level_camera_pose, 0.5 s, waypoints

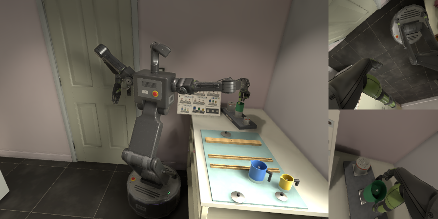R 664 610 1505, 0 100 1, 61 0 79, 83, tips 15 -2 125, 23 96 126, 7 95 125, -10 40 66, -21 39 60. L -406 623 1568, -3 30 -95, 14 -94 -30, 96, tips 15 12 123, 21 -106 124, 4 -106 125, -13 -107 122, -28 -104 102. Base. Camera 785, 1 42 91, 100 -2 0
R666653626500600501561500579083t500500500i500500500m500500500r500500500l500500500 L398656642497530405514406470096t500500500i500500500m500500500r500500500l500500500 B500500500

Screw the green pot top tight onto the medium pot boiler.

R667653626500600500484500599083m500501500r500500499l500500499
